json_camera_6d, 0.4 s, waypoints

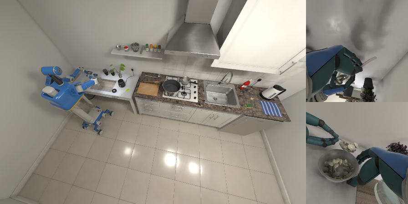R -1225 -532 2178, -22 29 93, 39 -85 35, 62, tips 15 8 124, 24 85 125, 7 86 126. L -1320 -633 2202, 91 -22 35, -3 -88 -48, 0, tips 15 -40 124, 23 -53 125, 9 -53 126. Base. Camera 1569, -2 -53 -85
{"right": {"position": [-1.225, -0.532, 2.178], "rotation": [-0.894, -0.441, -0.074, 0.391, -0.851, 0.352], "gripper": 0.062, "thumb": [0.015, 0.008, 0.124], "index": [0.024, 0.085, 0.125], "middle": [0.007, 0.086, 0.126]}, "left": {"position": [-1.320, -0.633, 2.202], "rotation": [-0.412, -0.424, 0.807, -0.028, -0.879, -0.476], "gripper": 0.000, "thumb": [0.015, -0.040, 0.124], "index": [0.023, -0.053, 0.125], "middle": [0.009, -0.053, 0.126]}, "base": [0.000, 0.000, 0.000]}

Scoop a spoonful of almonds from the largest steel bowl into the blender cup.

{"right": {"position": [-1.225, -0.532, 2.178], "rotation": [-0.894, -0.441, -0.074, 0.391, -0.851, 0.352], "gripper": 0.061, "thumb": [0.015, 0.009, 0.124], "index": [0.024, 0.086, 0.125], "middle": [0.006, 0.086, 0.126]}, "left": {"position": [-1.320, -0.634, 2.200], "rotation": [-0.411, -0.415, 0.812, -0.032, -0.883, -0.468], "gripper": 0.000, "thumb": [0.017, -0.061, 0.116], "index": [0.022, -0.047, 0.123], "middle": [0.005, -0.039, 0.119]}, "base": [0.000, 0.000, 0.000]}
